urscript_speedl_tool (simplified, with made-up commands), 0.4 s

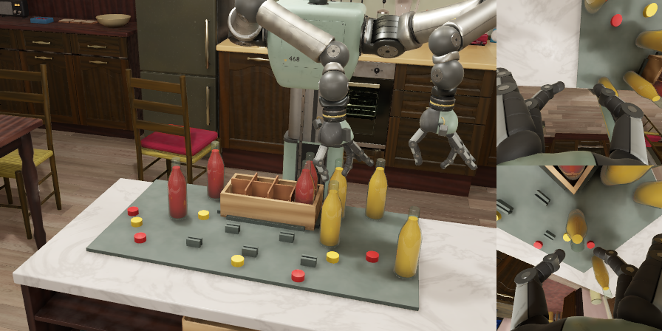R 239 596 1303, 8 99 -7, 87 -4 49, 44, tips 0 -32 145, 23 103 129, 0 30 147, -23 102 130. L 492 559 1307, -1 100 1, -96 -1 28, 45, tips 0 32 145, 23 -100 131, 0 -31 147, -23 -100 131. Base. Camera 824, 1 41 91, 100 -1 0

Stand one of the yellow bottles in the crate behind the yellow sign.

right: speedl(in_tool([-0.002, -0.002, 0.005, 0.00, 0.00, 0.00]), a=5)
right: rq_move(167)
right: set_thumb([0.000, 0.005, 0.001])
right: set_index([0.000, 0.000, 0.000])
right: set_middle([0.000, -0.004, -0.001])
right: set_ring([0.000, 0.001, -0.002])
left: speedl(in_tool([-0.001, 0.001, -0.001, 0.00, 0.00, 0.00]), a=5)
left: rq_move(165)
left: set_thumb([0.000, 0.000, 0.000])
left: set_index([0.000, 0.000, 0.000])
left: set_middle([0.000, 0.000, 0.000])
left: set_ring([0.000, 0.000, 0.000])
set_base([0.000, 0.000, 0.000])
